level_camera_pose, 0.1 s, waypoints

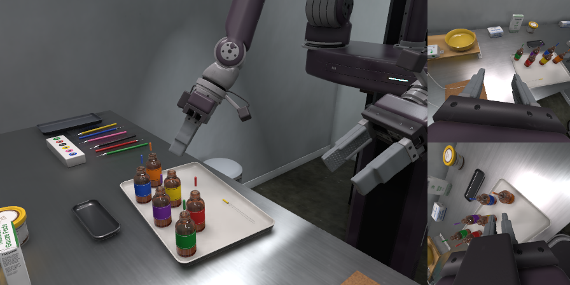R -78 306 673, -50 81 -30, 5 37 93, 16. L 180 226 422, -78 59 -23, -26 3 97, 60. Camera 1252, 0 40 92, 100 1 0
R481577418450581470505537593016 L545557355422559477474503597060

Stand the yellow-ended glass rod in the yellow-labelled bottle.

R483578417460585466515543589016 L545557356
